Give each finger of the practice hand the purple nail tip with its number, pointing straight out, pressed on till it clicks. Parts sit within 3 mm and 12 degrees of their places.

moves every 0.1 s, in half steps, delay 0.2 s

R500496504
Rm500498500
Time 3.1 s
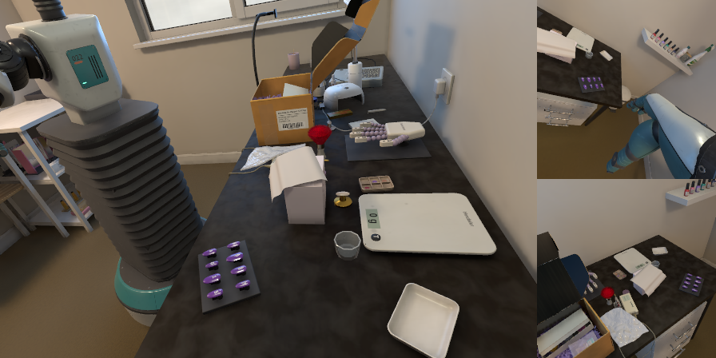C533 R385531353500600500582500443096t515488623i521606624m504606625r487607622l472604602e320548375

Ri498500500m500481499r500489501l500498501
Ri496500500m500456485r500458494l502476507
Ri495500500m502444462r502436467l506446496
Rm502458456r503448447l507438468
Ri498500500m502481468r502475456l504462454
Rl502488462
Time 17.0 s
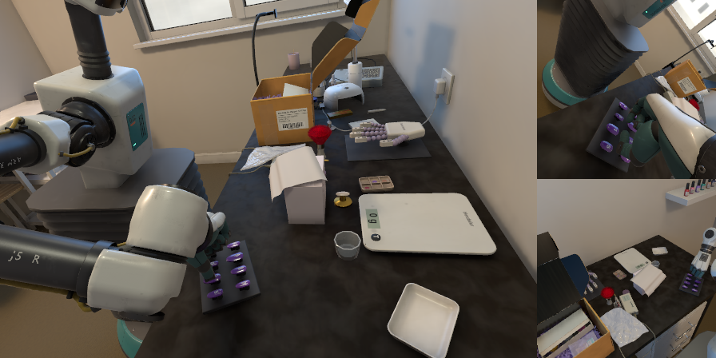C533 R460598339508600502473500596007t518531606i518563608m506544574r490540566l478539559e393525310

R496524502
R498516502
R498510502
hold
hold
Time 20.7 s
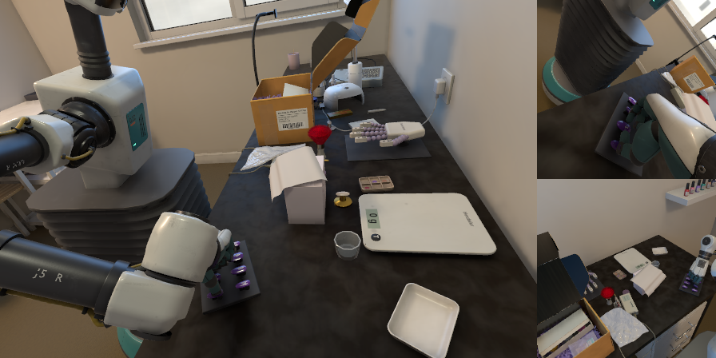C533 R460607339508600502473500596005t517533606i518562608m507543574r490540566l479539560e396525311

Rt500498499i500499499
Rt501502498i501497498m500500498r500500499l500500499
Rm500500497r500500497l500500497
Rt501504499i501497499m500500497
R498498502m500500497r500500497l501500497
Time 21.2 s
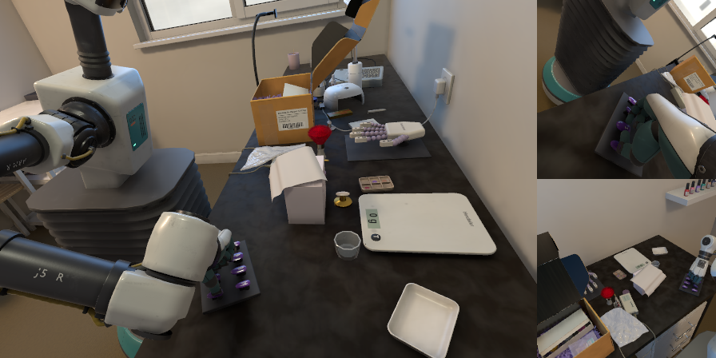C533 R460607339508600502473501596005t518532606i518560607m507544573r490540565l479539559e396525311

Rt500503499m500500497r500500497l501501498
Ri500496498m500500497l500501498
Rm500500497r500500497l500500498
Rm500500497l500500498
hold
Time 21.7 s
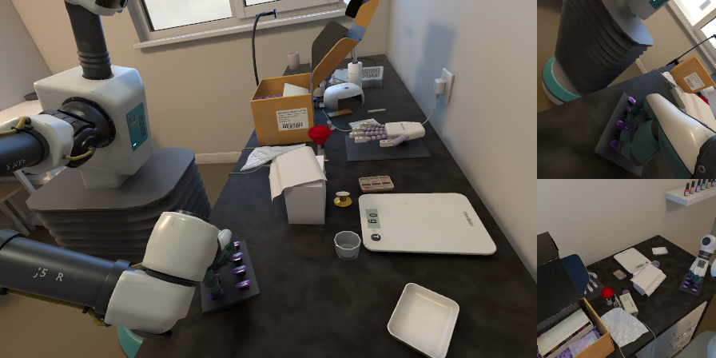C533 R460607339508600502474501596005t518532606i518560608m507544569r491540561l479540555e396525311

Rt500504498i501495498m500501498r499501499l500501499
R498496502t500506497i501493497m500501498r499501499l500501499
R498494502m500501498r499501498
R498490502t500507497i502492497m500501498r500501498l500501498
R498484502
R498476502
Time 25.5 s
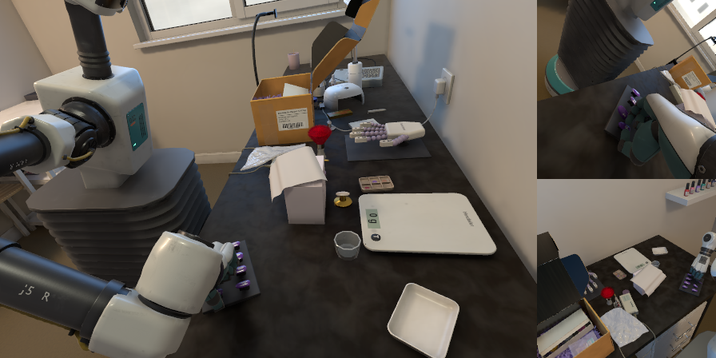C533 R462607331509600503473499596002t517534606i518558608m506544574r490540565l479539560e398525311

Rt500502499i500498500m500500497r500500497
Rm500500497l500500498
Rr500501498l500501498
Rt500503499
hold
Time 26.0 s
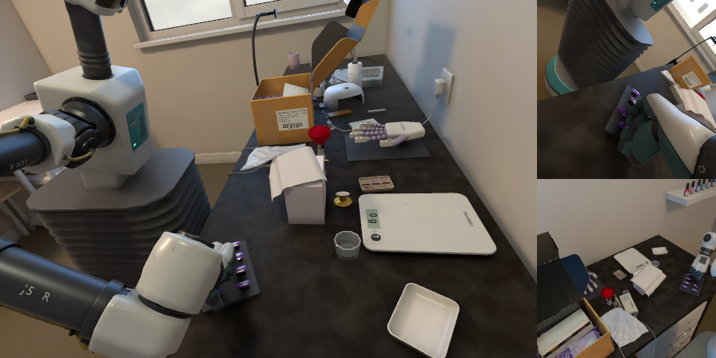C533 R462607331509600503473499596002t518534606i518558608m506544569r490540562l479540556e398525311

hold
hold
hold
hold
hold
hold
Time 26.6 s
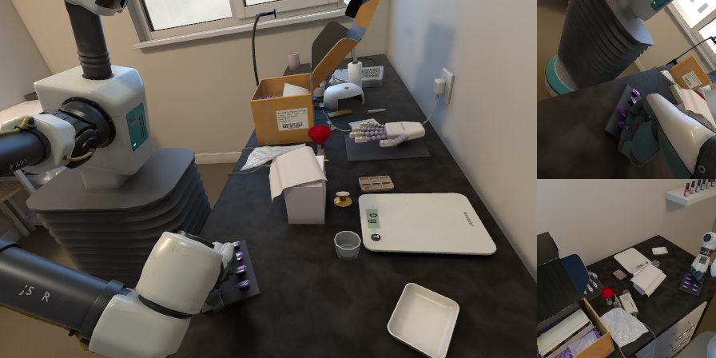C533 R462607331509600503473499596002t517534606i518559608m506544568r490541561l478540555e398525311

hold
hold
hold
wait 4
Ri500497499m500500499
hold
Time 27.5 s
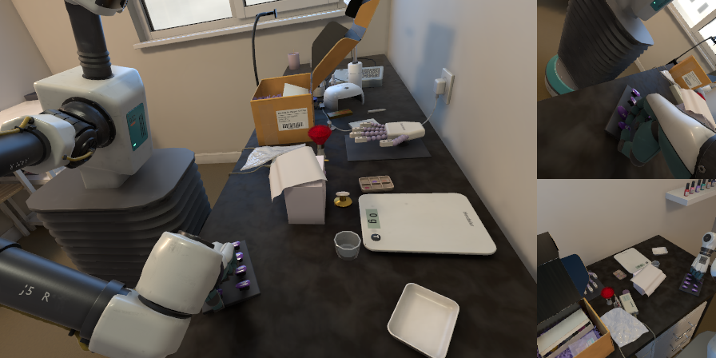C533 R462607331509600503473499596002t517534606i518559608m506544568r490541561l478540555e398525311

Rr499501499
Ri501497498l500500499
hold
Rm500500499
hold
Rr500500499
Rl501500499
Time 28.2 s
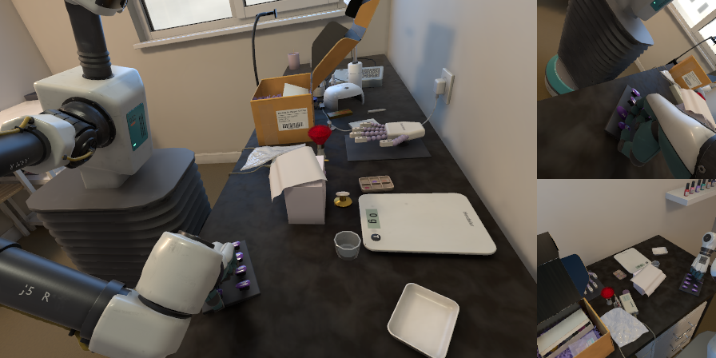C533 R462607331509600503473499596002t517534606i519558608m506544567r490542560l478541554e398525311

Ri500496498
Rm500500499
Rt500504498
hold
Rt501504498r500501499
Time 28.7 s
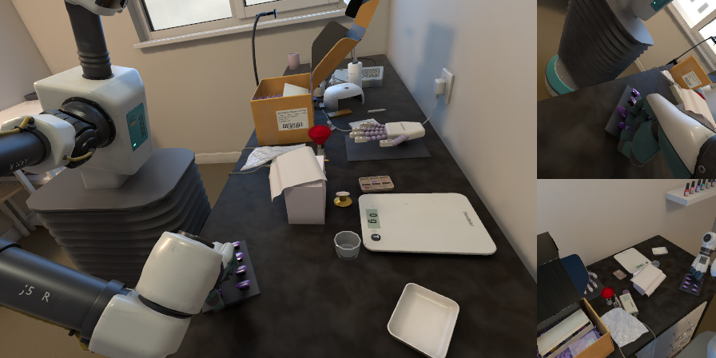C533 R462607331509600503473499596002t517534606i518558608m506544566r490542559l479541553e398525311

hold
hold
Rm500501499l500501499
Rr500500499
hold
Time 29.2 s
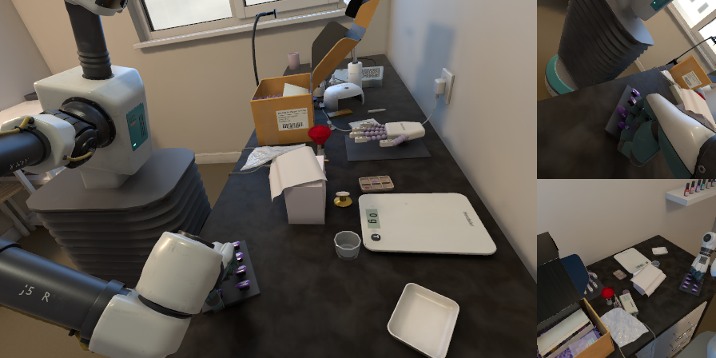C533 R462607331509600503473499596003t518534606i518558608m506545565r490542558l478541552e398525311

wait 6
R498496502
Rt501507497i501494497m500500499
R498494502i501493497r500501499l500500499
R498492502t500508496m500500498
hold
Rr500500499
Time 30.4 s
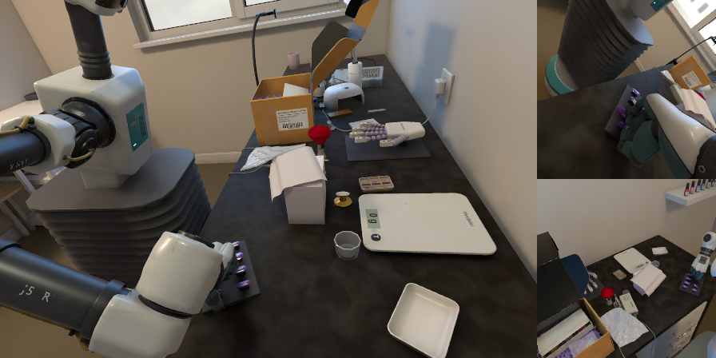C533 R462607331509600503473499596002t518534607i518558608m506545564r490543557l478541552e398525311

hold
hold
R498492502
R498486502
R498476502
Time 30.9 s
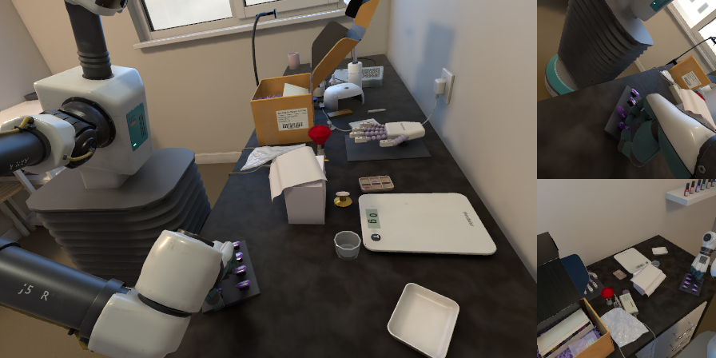C533 R462606331509600503473499596002t517534606i518558608m506545563r490543556l478541551e398525311

R496470502
R496464502
R500462500498502500500
R511456491498514500500
R522452479496528500500
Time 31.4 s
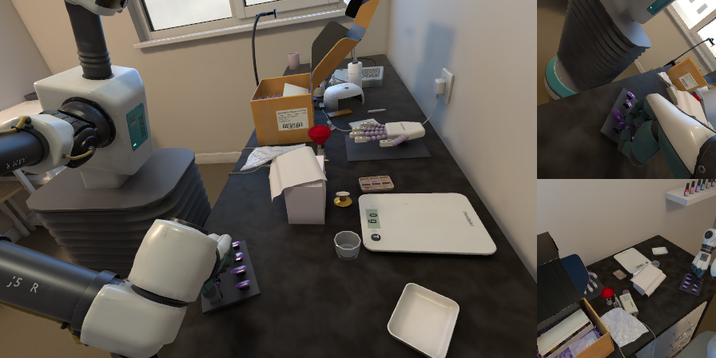C533 R462600331509600503473499596002t517534606i518558608m506545563r490543556l478541551e396524311

R534446460496544500500
R542440445498556498500
R544442429502562498500
R541452417506564499500
R535468412508560499500
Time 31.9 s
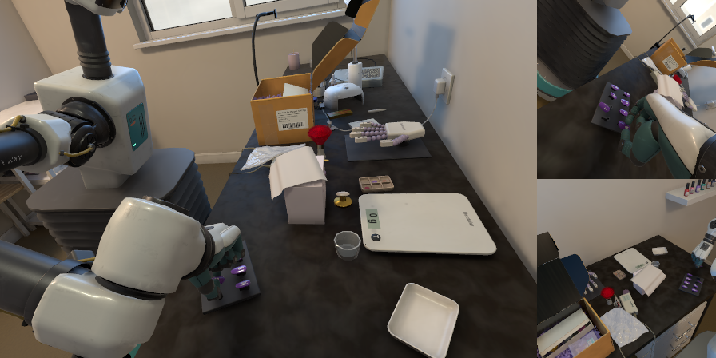C533 R470588322509600498506501600002t517534606i518558608m506545563r490543556l478541551e393523311

R525482415508550497500
R515492432504536498500
R509496451502524498500
R504496477500512500500
R499496494
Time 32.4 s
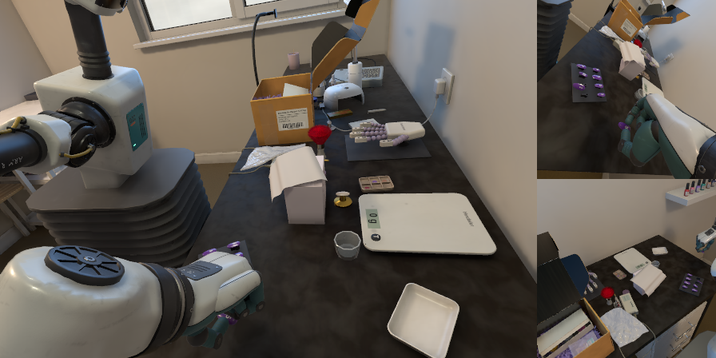C533 R477583303509600500546495589002t517534606i518558608m506545563r490543556l478541551e394524311

hold
hold
R496496502500500498500 B501502503
B502507512
R498496504 B505515526
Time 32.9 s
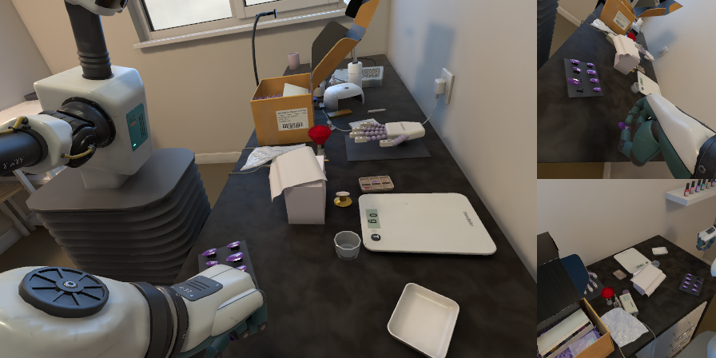C533 R478583299509600500551495586002t517534606i518558608m506545563r490543556l478541551e395524311

B507523540
B509530552
B511536562
B512541570
B513544576
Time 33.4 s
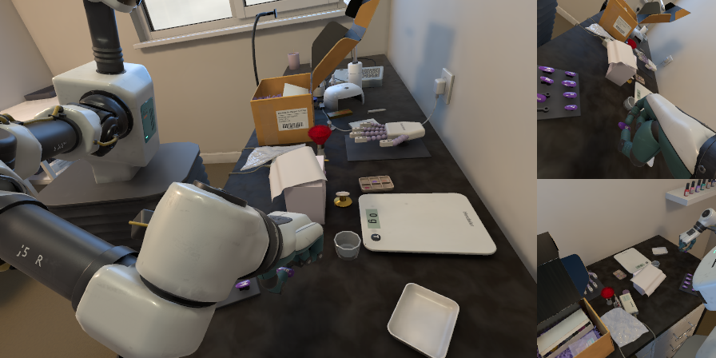C533 R503583329510600502537495593002t517534606i518558608m506545563r490543556l478541551e418524328

B513546579
B513546580
B512545577
B512542573
B511537564
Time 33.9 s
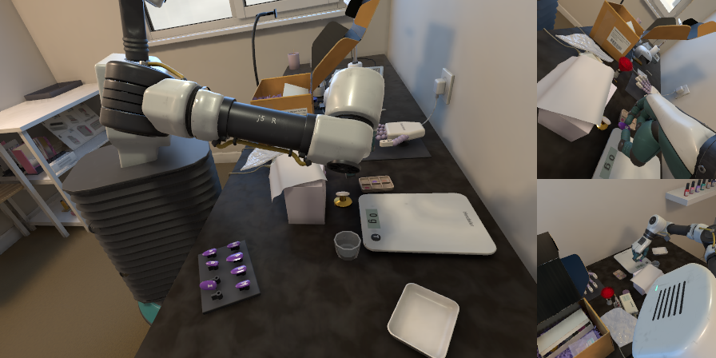C533 R536583392509600504510495599002t517534606i518558608m506545563r490543556l478541551e454525368

B509531554
B507524542
B505517530
B503509516
hold
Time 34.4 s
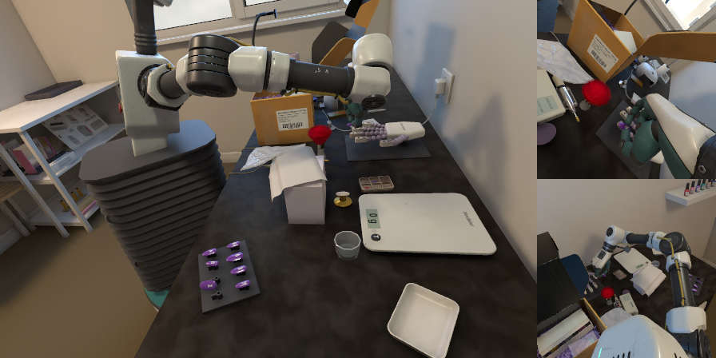C533 R546583437508600506492495600002t517534606i518558608m506545563r490543556l478541551e471525398

hold
hold
hold
hold
hold
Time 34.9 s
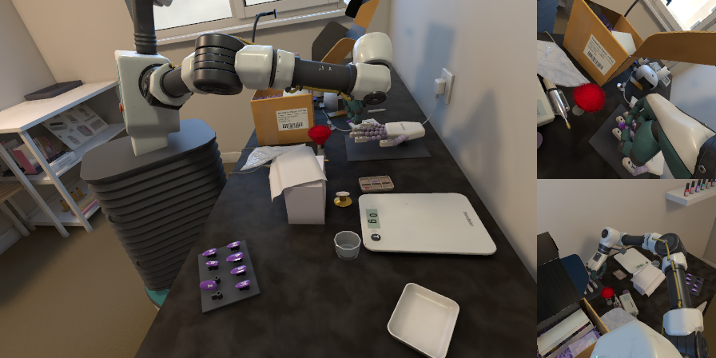C533 R547583439508600506491495599002t517534606i518558608m506545563r490543556l478541551e472525400

Rt502507497
hold
hold
hold
R506510503496510502500
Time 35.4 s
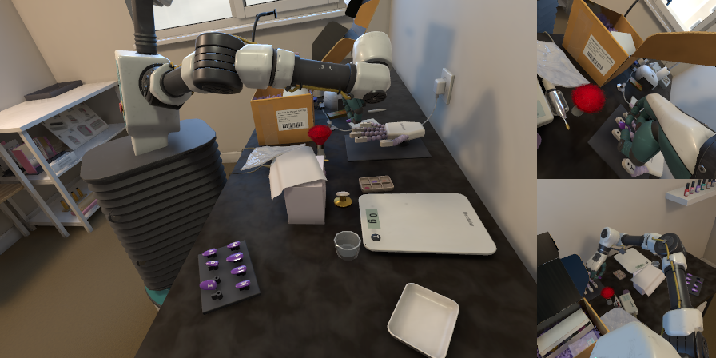C533 R547583439508600506491495599002t518534607i518558608m506545563r490543556l478541551e472525400

R515524506493520507500
R519536512490532505500
R518534518492536499500
R512526519495532494500
R508512515499524494500
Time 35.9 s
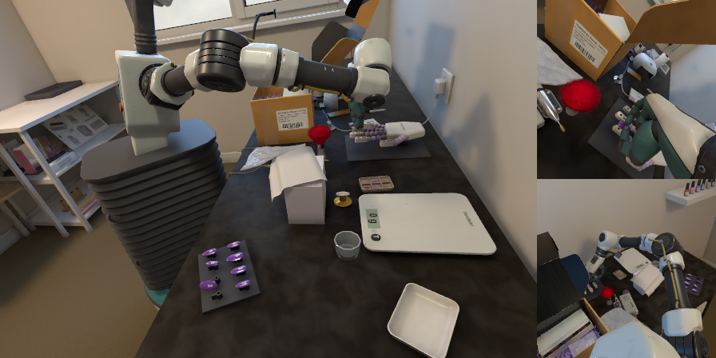C533 R550589440505600500507500600002t518534607i518558608m506545563r490543556l478541551e474524402

R501504510
hold
R496496502
hold
hold
hold
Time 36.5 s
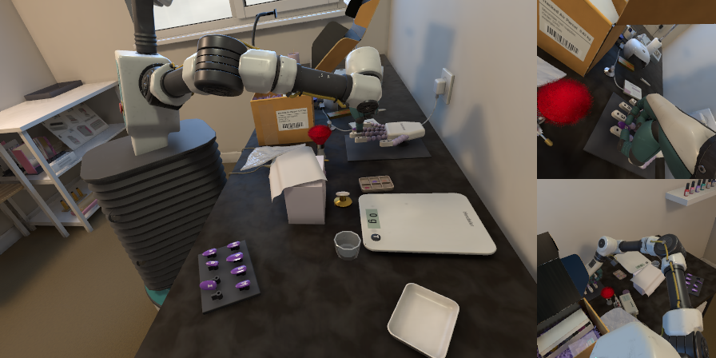C533 R552592443508600498521500598002t518534607i518558608m506545563r490543556l478541551e473526400

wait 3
R496494500
hold
hold
Rt500508496
hold
hold
R494506501498496498500
R492518501498492498500
R492522503498490498500
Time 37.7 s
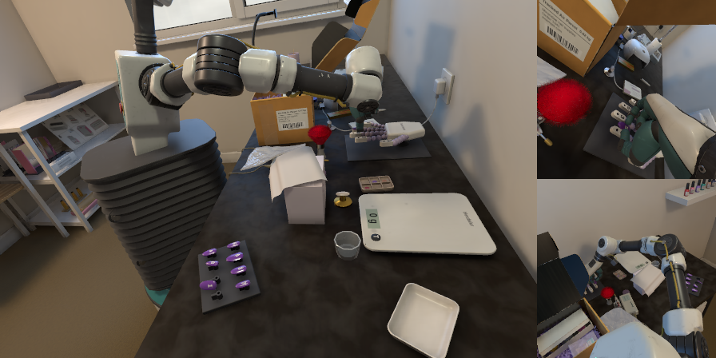C533 R552592443508600498521500598002t518534607i518558608m506545563r490543556l478541551e473526400

R494516503498492498500
R496508502
R496504500500498500500
hold
hold
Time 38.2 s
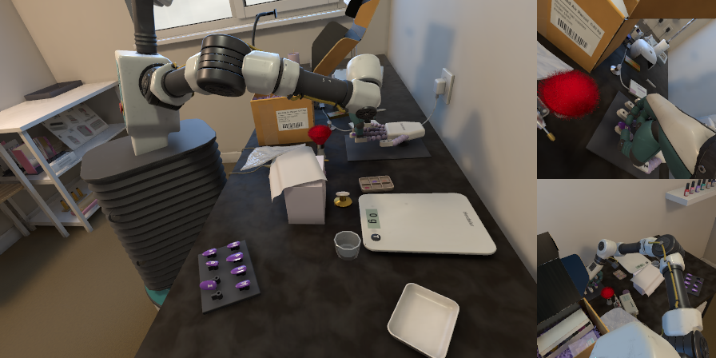C533 R552596443509600497515502599002t518534607i518558608m506545563r490543556l478541551e474526401

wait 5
R494496501500502500500i501492495
R494498501500504500500t500508495i502492495
R496502500
R496504500
hold
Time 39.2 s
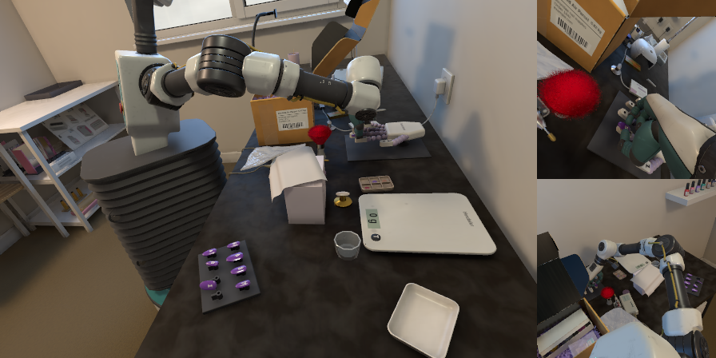C533 R552597443509600497516501599002t518534607i518558608m506545563r490543556l478541551e474526401

hold
hold
R496500500t501511495i501490495
Rt501512494i501489494
R496502500
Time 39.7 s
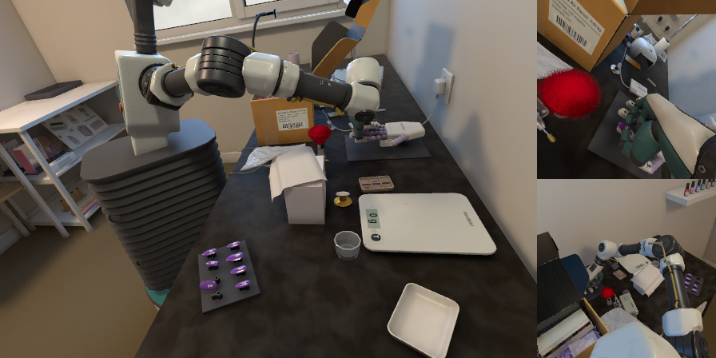C533 R552598443509600497516501599003t517534606i519558608m506545563r490543556l478541551e474527401

R496504500
hold
R496504500
hold
hold
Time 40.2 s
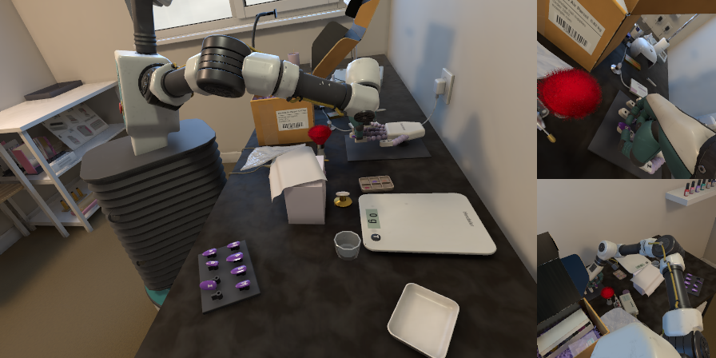C533 R552598443509600497516501599003t517534606i518558608m506545563r490543556l478541551e474527401

R496504500t502516492i503486492
R496506500t502517491i503485491
hold
R496508500
hold
R494510501
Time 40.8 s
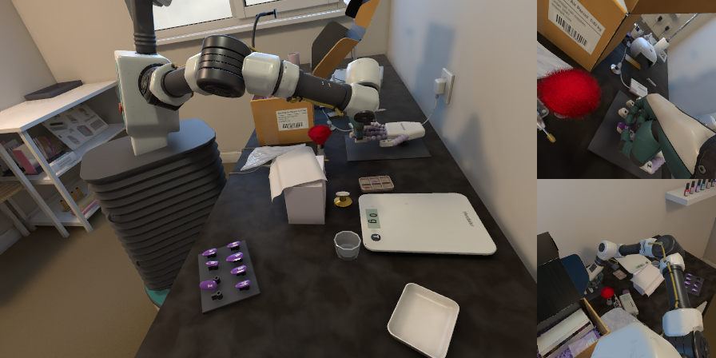C533 R552598443509600497516501599002t517534606i519558608m506545563r490543556l478541551e474527401

hold
hold
Rt503515492i502486492
R496506500t504512495i501489494m500500501r500500501
R496508500t504509497i501492496m500500502r500499502l501500501
